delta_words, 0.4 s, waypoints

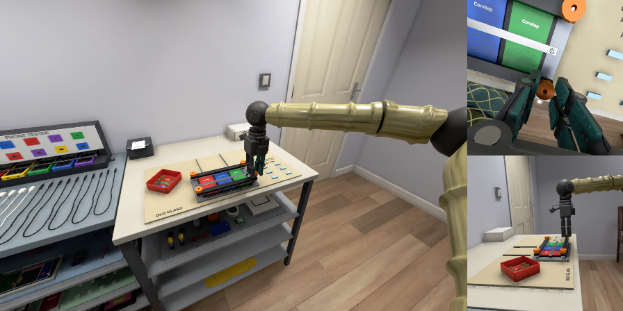R 86 398 576, 1 100 -1, 91 0 41, 24. Camera 474, 0 50 87, 100 0 0

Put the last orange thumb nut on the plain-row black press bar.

R down 5 close 4
